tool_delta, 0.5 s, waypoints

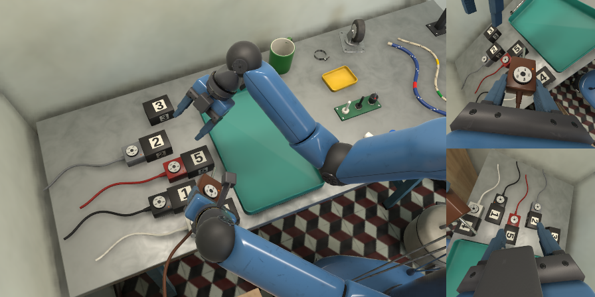R -84 801 503, -56 80 -20, -68 -31 66, 67. L -43 827 315, -14 78 61, 82 43 -36, 55. Camera 1033, 0 88 48, 100 0 0

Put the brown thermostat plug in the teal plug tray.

R558357503503492460500 L500500499500500500490
